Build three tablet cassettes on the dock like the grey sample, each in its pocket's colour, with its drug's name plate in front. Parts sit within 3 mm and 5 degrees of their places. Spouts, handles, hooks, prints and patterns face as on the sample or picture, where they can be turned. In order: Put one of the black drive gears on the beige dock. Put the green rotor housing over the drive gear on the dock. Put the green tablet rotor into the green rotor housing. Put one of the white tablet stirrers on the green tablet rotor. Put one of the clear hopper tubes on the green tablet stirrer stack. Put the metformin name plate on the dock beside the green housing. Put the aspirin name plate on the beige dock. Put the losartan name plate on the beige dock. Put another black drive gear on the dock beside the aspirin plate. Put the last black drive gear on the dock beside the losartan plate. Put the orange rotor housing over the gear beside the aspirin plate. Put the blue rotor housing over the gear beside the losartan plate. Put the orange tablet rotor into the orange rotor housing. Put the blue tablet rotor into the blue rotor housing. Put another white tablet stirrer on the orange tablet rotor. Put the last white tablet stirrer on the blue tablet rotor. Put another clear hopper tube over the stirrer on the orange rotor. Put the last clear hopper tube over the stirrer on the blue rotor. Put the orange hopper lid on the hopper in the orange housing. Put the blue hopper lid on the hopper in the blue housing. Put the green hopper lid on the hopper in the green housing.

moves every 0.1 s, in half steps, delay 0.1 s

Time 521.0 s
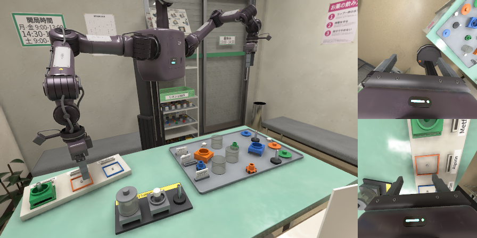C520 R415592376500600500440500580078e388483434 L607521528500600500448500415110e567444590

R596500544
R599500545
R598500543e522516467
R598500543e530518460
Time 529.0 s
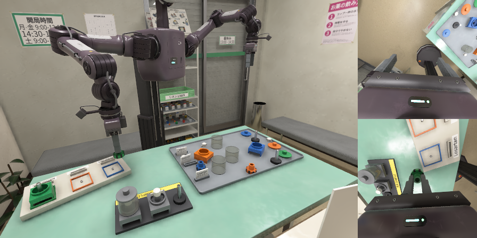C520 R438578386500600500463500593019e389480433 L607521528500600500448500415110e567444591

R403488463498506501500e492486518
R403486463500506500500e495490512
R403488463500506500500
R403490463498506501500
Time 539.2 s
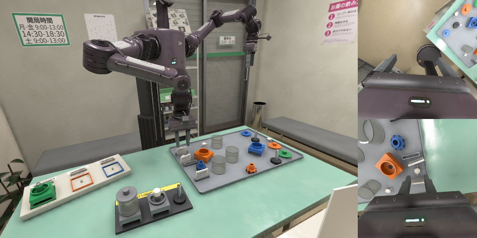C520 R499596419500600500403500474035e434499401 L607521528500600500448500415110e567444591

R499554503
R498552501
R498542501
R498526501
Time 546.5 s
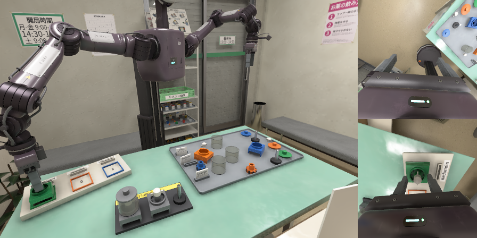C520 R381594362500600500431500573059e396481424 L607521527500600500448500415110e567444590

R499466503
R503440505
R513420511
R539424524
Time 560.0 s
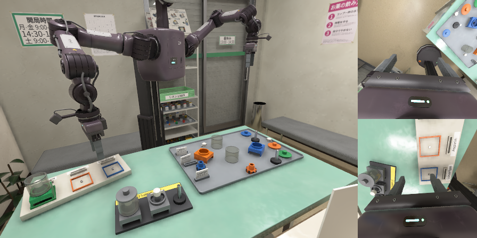C520 R428578381500600500439500579068e389476434 L607521528500600500448500415110e567444591

R594518541500506500500e525528458
R594518541500506500500
R593518539499506498500
R592518540500506500500
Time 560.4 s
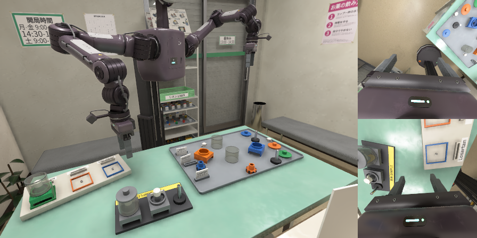C520 R452583390500600500443500582068e396482423 L607521528500600500448500415110e567444591

R593516542502504499500
R594516541502504499500
R594518541500506500500
R593518542499506498500
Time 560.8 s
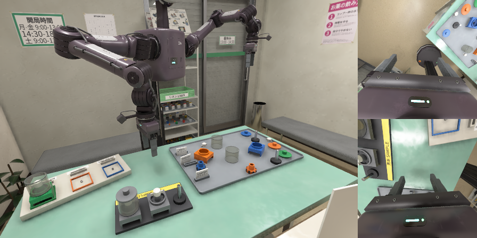C520 R473588399500600500446499584068e410488411 L607521528500600500448500415110e567444591

R592518540499504498500
R589516539500504500500
R577514534
R563512526
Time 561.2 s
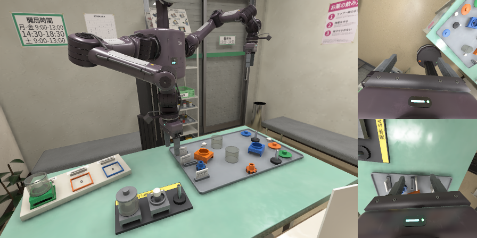C520 R493592407500600500449500586068e427494402 L607521528500600500448500415110e567444591

R543508519
R524504514e532504491
R508500507
hold
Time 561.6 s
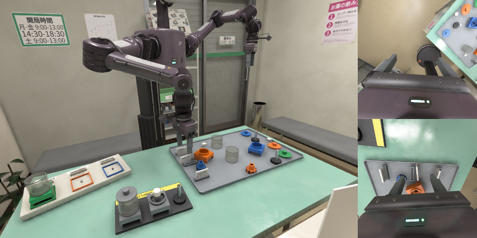C520 R501594411500600500449500586068e434496400 L607522528500600500448500415110e567444591

hold
hold
R499510503500500500460
R498520504500500500460
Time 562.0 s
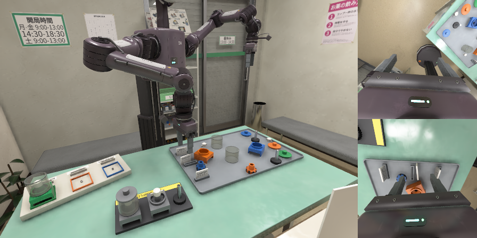C520 R502594411500600500449500586068e434496400 L607521528500600500448500415110e567444591

R498532504500500500460
R498542501
R498540501499500498464
R499530503
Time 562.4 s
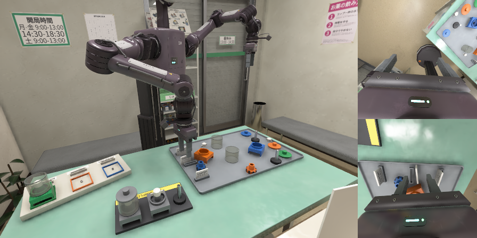C520 R502601411500600500449500586041e436498400 L607521528500600500448500415110e567444591

R498520501
R498512501
hold
hold
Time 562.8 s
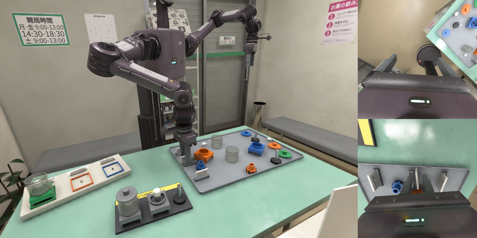C520 R502606411500600500449500586028e437500400 L607521528500600500448500415110e567443591

hold
hold
hold
hold
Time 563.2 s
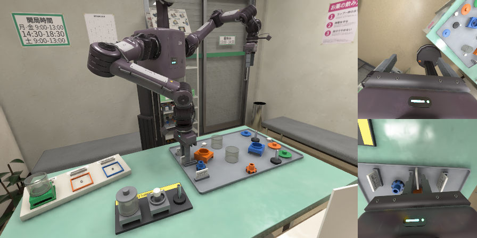C520 R502606411500600500449500586019e437500400 L607521528500600500448500415110e567443591

R499498503500500500481
hold
hold
R498500501
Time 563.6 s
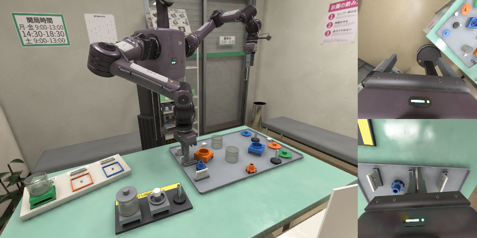C520 R502606411500600500449500586004e437500400 L607521528500600500448500415110e567443591

R498492501
R498476501
R490452499
R472430495
R447430488
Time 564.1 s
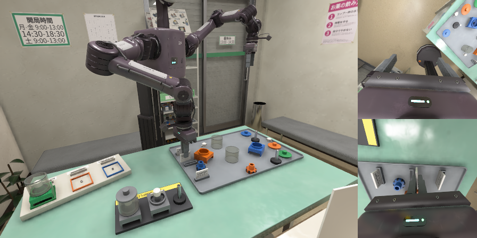C520 R500599410501600500449500586004e432496401 L607522528500600500448500415110e567443591

R417452483501498502500
R399478477501496502500
R393494473
R392500472500498500500e416472550
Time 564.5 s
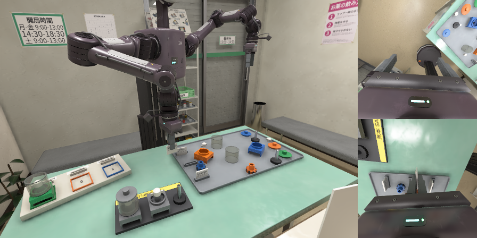C520 R485590407500600500448500585004e417490406 L607521528500600500448500415110e567444591

R391502474500496500500
R394500475
R393500473498498501500
R394502475498496501500
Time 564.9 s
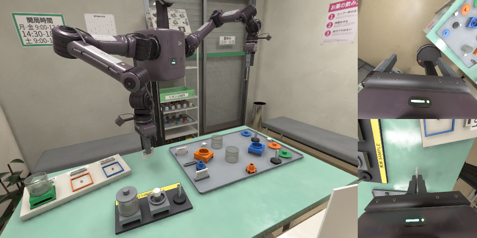C520 R458590399500600500446500584004e397481422 L607521528500600500448500415110e567444591

R394502475
R393500473500498500500e468476548
R391500474500496500500e473482545
R394500475
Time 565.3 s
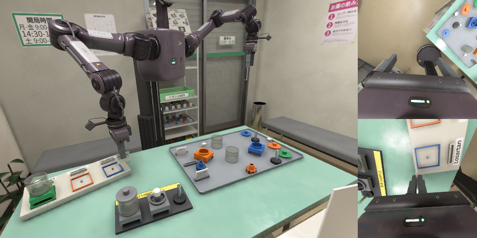C520 R434591393500600500444500583004e389476434 L607521528500600500448500415110e567444591

R392500476498496501500
R394500475
R394500475500498500500
R393500473500498500500e497498506
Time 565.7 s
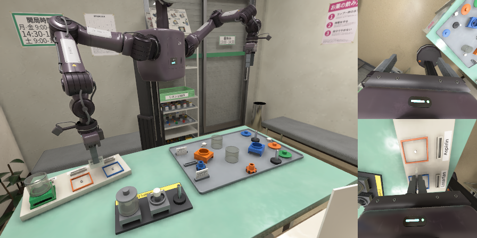C520 R411592387500600500442500581004e388472438 L607521528500600500448500415110e567444590

R393502473498498501500
R394504475498498501500
R394504475500496500500
R402506477
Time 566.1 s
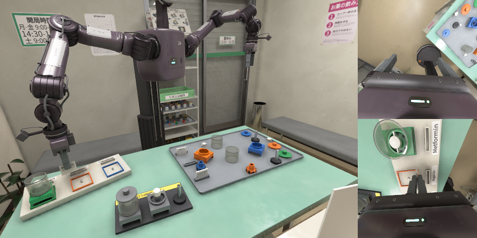C520 R390592382500600500441500581004e388472438 L607521528500600500448500415110e567444590

R417512480
R442514487
R467512494
R486508499
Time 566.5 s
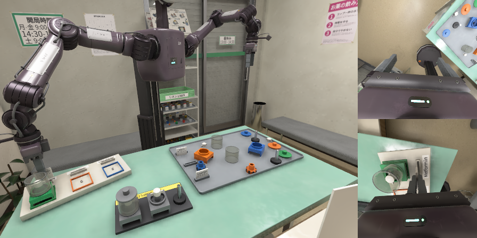C520 R372595377501600500440500580004e390476433 L607521528500600500448500415110e567444590

R494504501
R498502504
hold
hold
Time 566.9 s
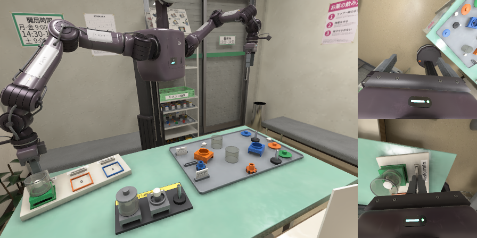C520 R370597377500600500440500580004e390477432 L607521528500600500448500415110e567444591

hold
R499500503
R499506503
R499508503
R501508502
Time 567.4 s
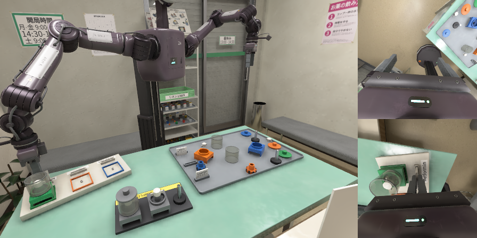C520 R370598377500600500440500580004e391478431 L607521528500600500448500415110e567444590

R501510502
R499510503
R499508503
R499508503
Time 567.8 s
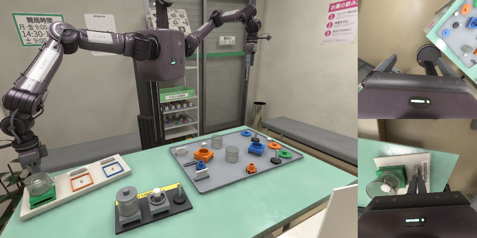C520 R370600376500600500440500580004e391479431 L607521528500600500448500415110e567444590

R499506503
hold
hold
hold
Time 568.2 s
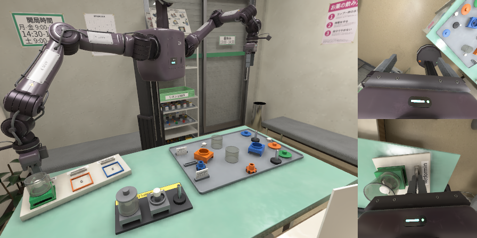C520 R370601376500600500440500580004e391480430 L607522528500600500448500415110e567444590

R498498501
hold
R499500503
hold
R500500504500500500515
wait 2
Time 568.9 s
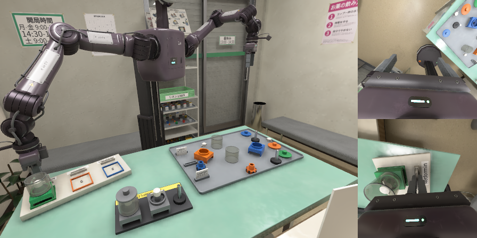C520 R370601376500600500440500580006e391480430 L607521528500600500448500415110e567444590

hold
R498496501
R499486503
R499474503
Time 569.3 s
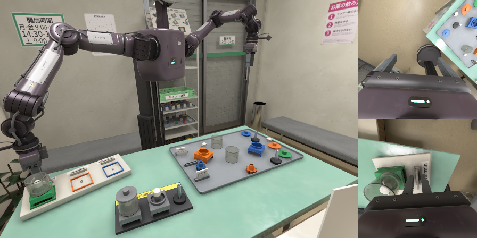C520 R370601376500600500440500580019e391480430 L607521528500600500448500415110e567444590

R502450503
R506422506
R524412514
R551420524500502500500
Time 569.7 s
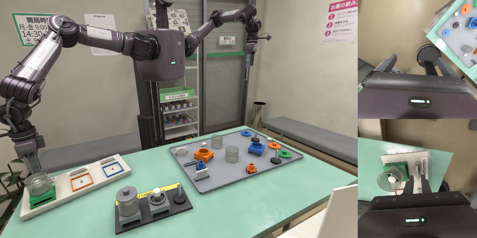C520 R371588377500600500440500580019e390473434 L607521528500600500448500415110e567444591

R576448533500506500500
R591480538500508500500e488484536
R597502541501508497500
R597510541501508497500
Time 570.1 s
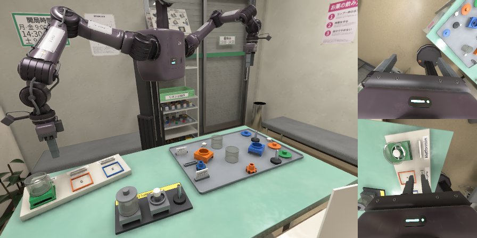C520 R388579384499600500443500582019e388464443 L607522528500600500448500415110e567444590

R598514543500508500500
R600514542500508500500
R600512542500508500500e496516493
R598512543500508500500e498522485
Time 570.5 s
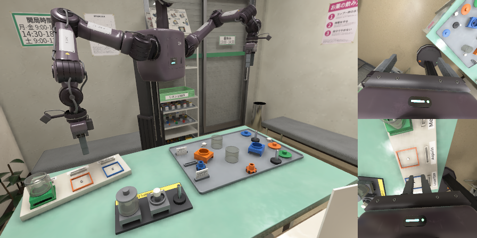C520 R410582393500600500449500586019e387464446 L607521528500600500448500415110e567444590

R597512541502510499500
R597512541501510497500
R598512543499508498500
R598512543500508500500
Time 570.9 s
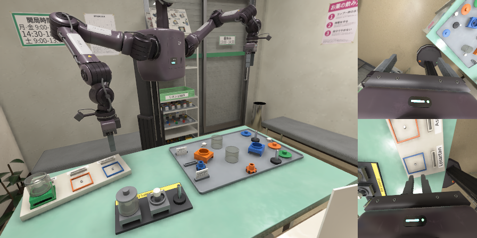C520 R435586403500600500455500589019e388470438 L607521528500600500448500415110e567444590

R598512543500510500500e529540438
R597512541500510500500e534544435
R597512541500508500500e546542428
R597512541502508499500e560546424
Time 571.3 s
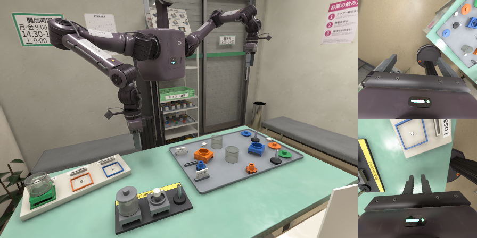C520 R454588410500600500461500592019e393476428 L607522528500600500448500415110e567443590

R597512541500508500500
R597512541500508500500
R598512543499508498500
R595512542499508498500
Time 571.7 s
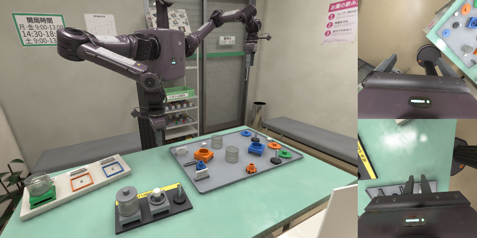C520 R476591419500600500466500594019e409487412 L607521528500600500448500415110e567444591

R585512537
R573508532
R552506523
R530504517
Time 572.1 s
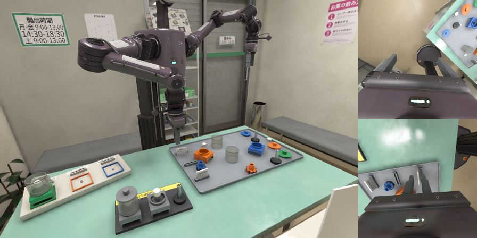C520 R494594427500600500469500595019e429496402 L607522528500600500448500415110e567444591

R514502508
hold
R498498501
hold
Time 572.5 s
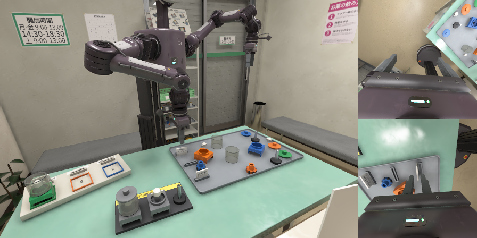C520 R497594428500600500469500595019e434499400 L607521528500600500448500415110e567444591

hold
R499506503
R499516503
R497528502
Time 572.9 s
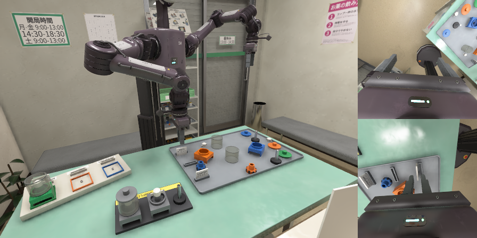C520 R497596428500600500469500595019e435499400 L607522528500600500448500415110e567444591

R497538502
R497538502
R500532500
R500522500
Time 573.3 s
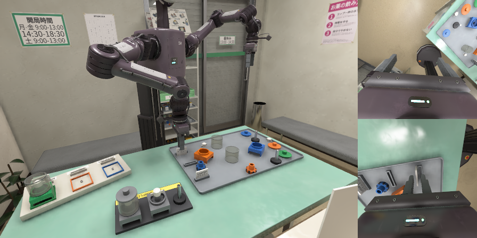C520 R497603428500600500469500595019e436501400 L607521528500600500448500415110e567444591

R499512503
R498506504
hold
hold
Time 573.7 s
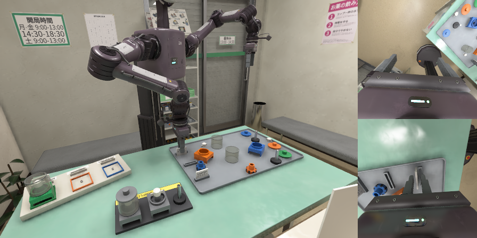C520 R497606428500600500469500595019e437503401 L607522528500600500448500415110e567444591

R500498500500500500481
hold
hold
hold
hold
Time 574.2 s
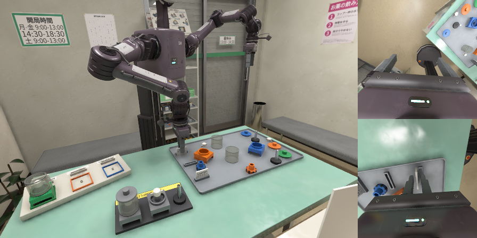C520 R497606428500600500469500595019e437503400 L607521528500600500448500415110e567444591

hold
hold
R497488502
R494474501
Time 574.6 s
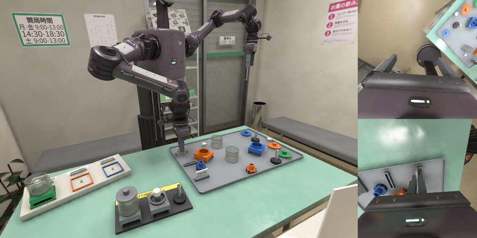C520 R497606428500600500469500595004e436502401 L607522528500600500448500415110e567444591

R474460494
R448448486500496500500
R424452476500494500500
R406468473500492500500
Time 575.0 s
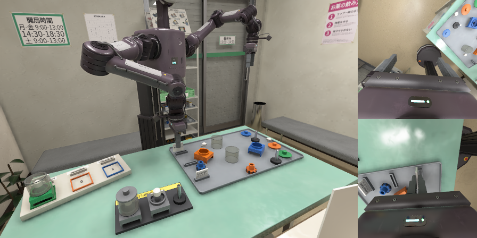C520 R490596425500600500467500594004e423495404 L607522528500600500448500415110e567444591

R398482470500490500500
R397488469500490500500e407450560
R399492468500490500500e415454569
R400492469500490500500
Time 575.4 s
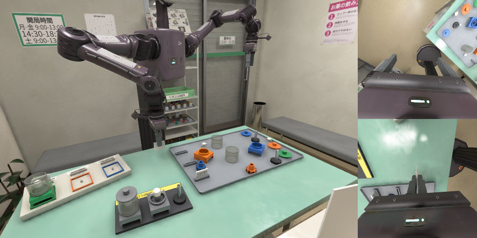C520 R468593418500600500461500592004e402483417 L607521528500600500448500415110e567444591

R397492469501488502500
R399490468500488500500
R397492469500488500500e462460563
R397492469498488501500e469466559
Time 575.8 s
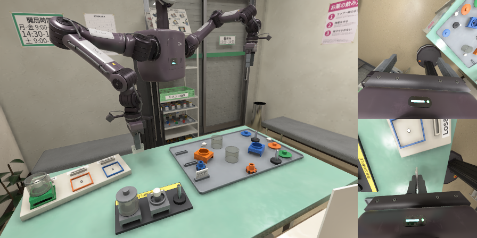C520 R445591411500600501453500588004e391472433 L607521528500600500448500415110e567444591

R398492470498488501500e479468551
R398492470500490500500e487472542
R397492469500490500500e492476534
R398494470500490500500
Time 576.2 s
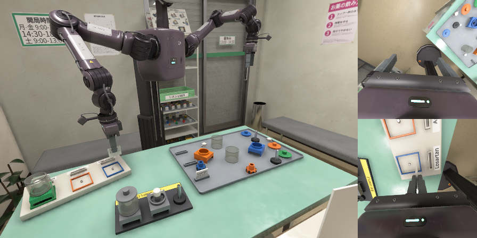C520 R423590404500600500446500584004e387466443 L607521528500600500448500415110e567444590

R400500469498490501500
R400506469498492501500
R413516473500494500500
R431526479
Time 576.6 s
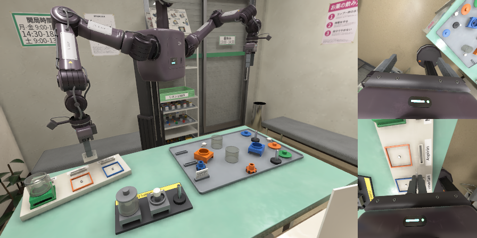C520 R403590397500600500441500580004e387464445 L607521528500600500448500415110e567444590

R456526488
R482520496
R495512503e496514498
R499506503
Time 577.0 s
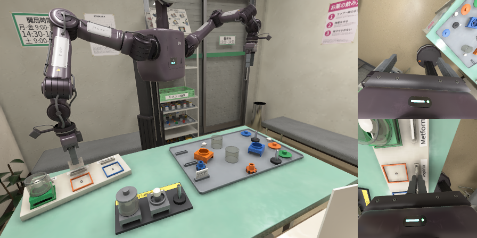C520 R393596394500600500439500580004e388467441 L607521527500600500448500415110e567444590

R498502504
hold
hold
hold
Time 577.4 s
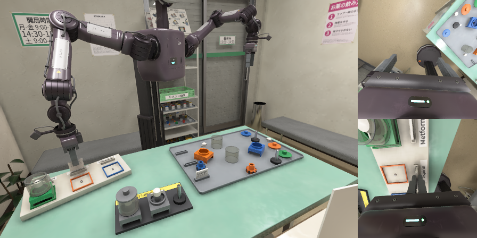C520 R392597394500600500440500580004e388468441 L607521528500600500448500415110e567444590

R501500502
R503504501
R503508501
R501510502
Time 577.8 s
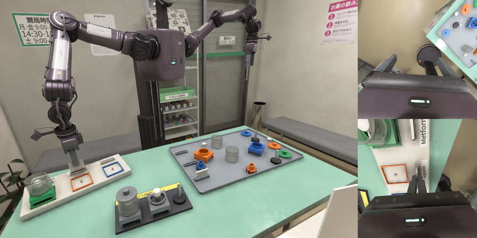C520 R393598394500600500439500580004e388468441 L607521528500600500448500415110e567444590

R498510501
R499508503
R501510502
R501510502
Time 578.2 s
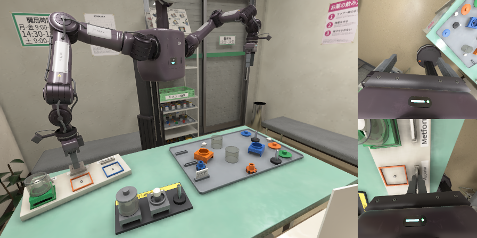C520 R393600394500600500440500580004e388470439 L607521528500600500448500415110e567444590

R499506503
hold
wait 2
R499502503500500500515
hold
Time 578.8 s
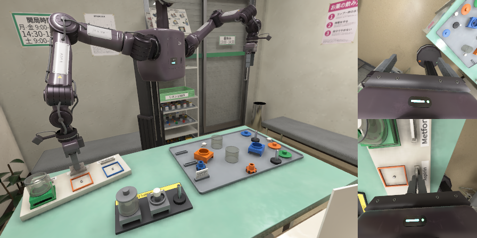C520 R393601394500600500440500580004e388471438 L607521528500600500448500415110e567444590

hold
hold
hold
hold
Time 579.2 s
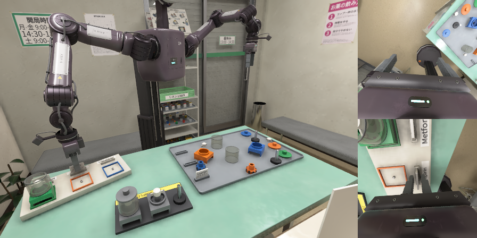C520 R393602394500600500440500580019e388471438 L607521528500600500448500415110e567444590

R499490503
R499476503
R501452502
R504426502
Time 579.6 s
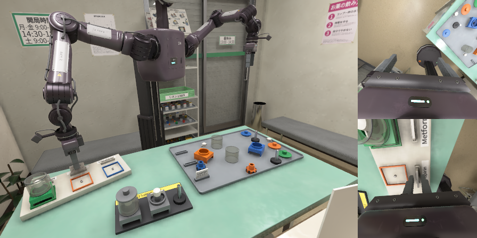C520 R393598394500600500440500580019e388469439 L607521528500600500448500415110e567444590

R520414503500502500500
R548418500e500466532
R574442497500504500500
R594476495500506500500
